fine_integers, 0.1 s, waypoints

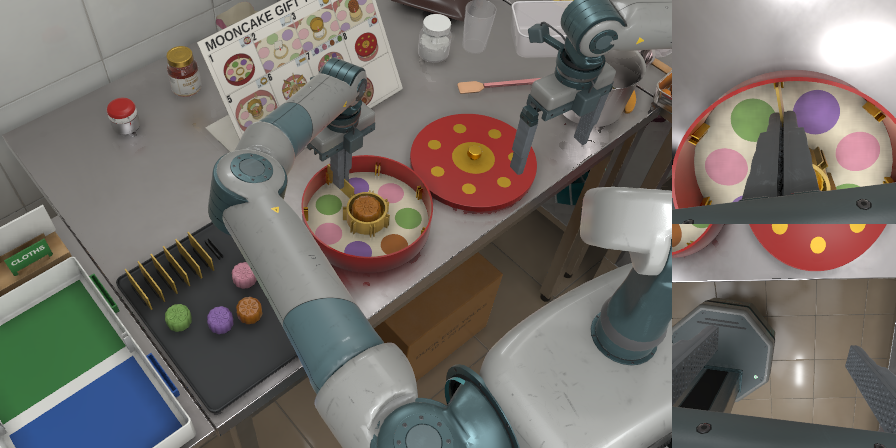R 440 -283 248, 0 0 -100, 0 -100 0, 128. L 705 -23 51, 0 1 -100, 18 -98 0, 1. Camera -117 444 1159, 53 -29 -80, -49 -87 0
43987,-28256,24788,-31400,8,39,12800,70461,-2274,5053,-31247,-2769,-83,141

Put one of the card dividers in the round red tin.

43990,-28256,24787,-31399,6,38,12800,70482,-2299,4064,-31275,-2614,-32,44
